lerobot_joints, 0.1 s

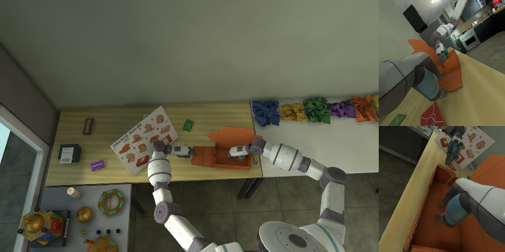R joints 74 41 -75 93 76 -48 -19, 701 -77 822, -1 0 -100, 45 90 0, 9, tips 21 37 152, 24 78 153, 9 55 93. L joints 68 29 -42 44 118 -89 -101, 776 209 845, -4 -54 -84, 12 83 -54, 16, tips 21 -33 153, 23 -83 155, 9 -54 93. Torso joints 513. Base. Camera 88 345 2578, 47 -9 -88, -20 -98 -1
{"right_j1.pos": 73.5, "right_j2.pos": 41.3, "right_j3.pos": -74.6, "right_j4.pos": 92.7, "right_j5.pos": 76.1, "right_j6.pos": -47.7, "right_j7.pos": -19.1, "right_grip.pos": 7, "right_thumb_x.pos": 21.1, "right_thumb_y.pos": 37.1, "right_thumb_z.pos": 151.5, "right_index_x.pos": 23.7, "right_index_y.pos": 77.8, "right_index_z.pos": 152.7, "right_middle_x.pos": 8.8, "right_middle_y.pos": 54.7, "right_middle_z.pos": 92.9, "left_j1.pos": 67.6, "left_j2.pos": 28.9, "left_j3.pos": -41.8, "left_j4.pos": 44.2, "left_j5.pos": 118.4, "left_j6.pos": -89.4, "left_j7.pos": -101.3, "left_grip.pos": 13, "left_thumb_x.pos": 21.2, "left_thumb_y.pos": -32.8, "left_thumb_z.pos": 153.4, "left_index_x.pos": 22.8, "left_index_y.pos": -83.1, "left_index_z.pos": 154.6, "left_middle_x.pos": 8.7, "left_middle_y.pos": -54.4, "left_middle_z.pos": 93.1, "t1.pos": 513.1, "forward.pos": 0.0, "left.pos": 0.0, "turn_left.pos": 0.0}

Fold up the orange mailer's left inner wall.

{"right_j1.pos": 72.8, "right_j2.pos": 41.2, "right_j3.pos": -74.8, "right_j4.pos": 92.1, "right_j5.pos": 76.0, "right_j6.pos": -46.8, "right_j7.pos": -19.7, "right_grip.pos": 23, "right_thumb_x.pos": 24.1, "right_thumb_y.pos": 26.1, "right_thumb_z.pos": 154.1, "right_index_x.pos": 21.8, "right_index_y.pos": 91.0, "right_index_z.pos": 155.6, "right_middle_x.pos": 8.7, "right_middle_y.pos": 54.6, "right_middle_z.pos": 92.9, "left_j1.pos": 68.2, "left_j2.pos": 27.8, "left_j3.pos": -41.9, "left_j4.pos": 41.2, "left_j5.pos": 117.7, "left_j6.pos": -90.1, "left_j7.pos": -103.1, "left_grip.pos": 13, "left_thumb_x.pos": 21.0, "left_thumb_y.pos": -32.6, "left_thumb_z.pos": 153.4, "left_index_x.pos": 22.5, "left_index_y.pos": -83.4, "left_index_z.pos": 154.6, "left_middle_x.pos": 8.6, "left_middle_y.pos": -54.4, "left_middle_z.pos": 92.3, "t1.pos": 512.1, "forward.pos": -0.1, "left.pos": 0.0, "turn_left.pos": 0.0}
